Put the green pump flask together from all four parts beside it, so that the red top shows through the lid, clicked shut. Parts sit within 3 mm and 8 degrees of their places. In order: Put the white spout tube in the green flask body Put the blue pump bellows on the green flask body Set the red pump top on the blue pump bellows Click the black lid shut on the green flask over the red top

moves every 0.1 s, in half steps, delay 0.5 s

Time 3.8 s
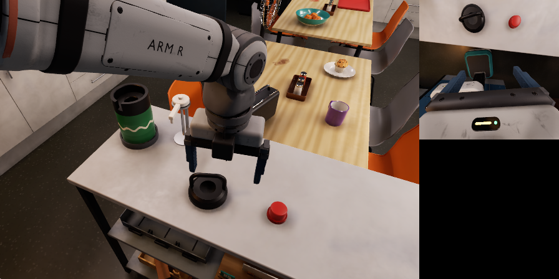C544 R507599329501600500598499478110e445506267

hold
R500494500
R500480500e500482500
R500464500e500464500
R500454500e500454500
R500458500e500456500
R500466500e502462501
Re501478502
R500496500
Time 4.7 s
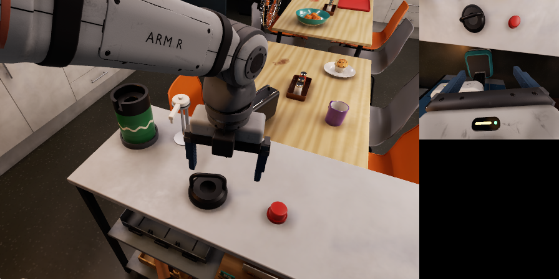C544 R507596329501600500598499478110e445505267

hold
hold
hold
R494504519
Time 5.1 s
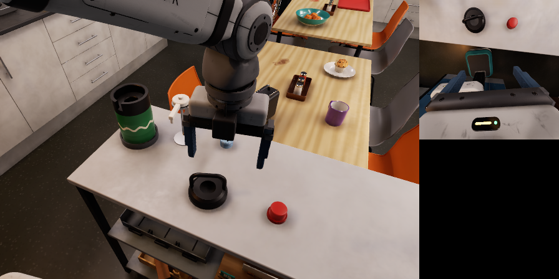C544 R507588329501600501598499478110e445495267

R488508540499500502490
R479514569
R473518588500500500483
R470522600
R468524605500502500491
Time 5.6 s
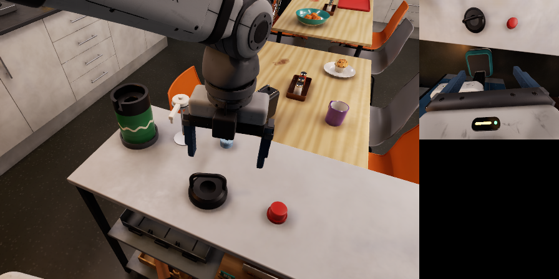C544 R507588329501600500598499478110e445495267

R467524607
R467524607500502500494
R468524605
R468526605
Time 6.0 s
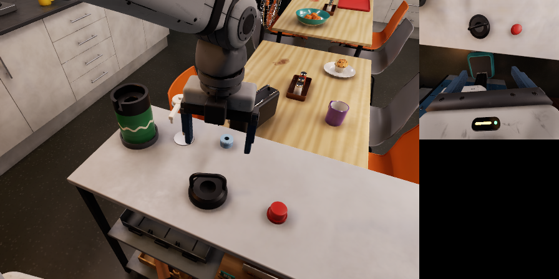C544 R503591342500600500598500478097e450496274

R468528605
R467528607
R467528607
R470530606
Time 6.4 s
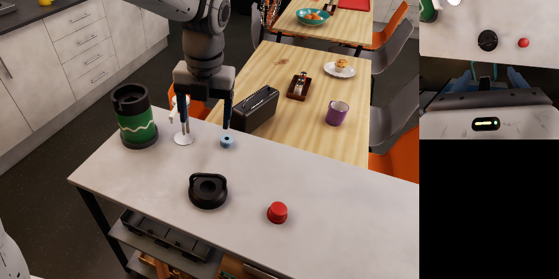C544 R496596364500600499597499477082e455500290

R471530604
R469532603502502501500
R469536603
R469540603
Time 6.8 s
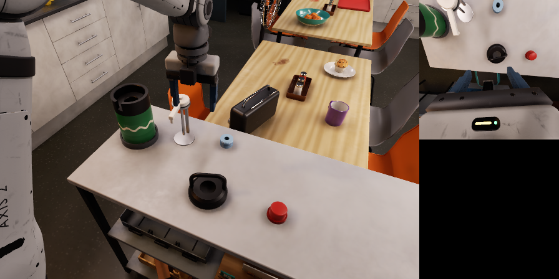C544 R489602386500600499597499477082e458507307

R473542596
R474544584
R483540557
R490532533
